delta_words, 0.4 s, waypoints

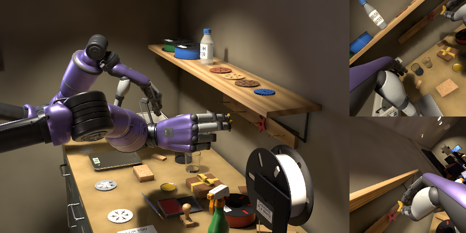R 175 558 1526, 93 8 35, 35 -39 -85, 12, tips 26 57 217, 42 93 219, 11 99 219, -17 75 98, -39 73 89. L -171 634 1859, 0 100 0, -94 0 -35, 168, tips 26 18 216, 37 -182 218, 7 -183 219, -22 -184 213, -49 -181 180. Camera 873, 0 33 94, 100 0 0

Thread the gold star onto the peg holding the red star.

R right 31 down 7 away 14 close 12t500506499i499497499m500498499r500500500l501500500 L right 0 tipaway 0i500500500m500500500l500500500
